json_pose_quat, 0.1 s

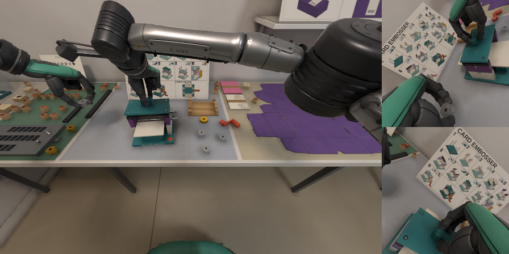R 550 143 150, 0 -1 -100, 100 8 0, 10, tips 15 33 124, 25 58 125, 6 58 126, -10 42 56, -22 41 51. L 539 344 151, -1 0 -100, -80 60 0, 19, tips 14 -29 124, 23 -61 125, 6 -64 125, -10 -43 56, -22 -42 51. Base. Head 0 32. Camera 198 0 388, 69 0 -72, 0 -100 0
{"right": {"position": [0.550, 0.143, 0.150], "rotation": [0.002, 0.678, 0.735, -0.003], "gripper": 0.010, "thumb": [0.015, 0.033, 0.124], "index": [0.025, 0.058, 0.125], "middle": [0.006, 0.058, 0.126], "ring": [-0.010, 0.042, 0.056], "little": [-0.022, 0.041, 0.051]}, "left": {"position": [0.539, 0.344, 0.151], "rotation": [0.003, 0.446, -0.895, -0.001], "gripper": 0.019, "thumb": [0.014, -0.029, 0.124], "index": [0.023, -0.061, 0.125], "middle": [0.006, -0.064, 0.125], "ring": [-0.010, -0.043, 0.056], "little": [-0.022, -0.042, 0.051]}, "base": [0.000, 0.000, 0.000], "head": [-0.001, 0.553]}

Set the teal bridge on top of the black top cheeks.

{"right": {"position": [0.550, 0.144, 0.144], "gripper": 0.000, "thumb": [0.018, 0.061, 0.112], "index": [0.021, 0.043, 0.120], "middle": [0.005, 0.043, 0.118], "little": [-0.021, 0.041, 0.052]}, "left": {"gripper": 0.004, "thumb": [0.014, -0.046, 0.119], "index": [0.023, -0.056, 0.124], "middle": [0.006, -0.053, 0.120], "little": [-0.021, -0.042, 0.051]}, "head": [0.001, 0.553]}
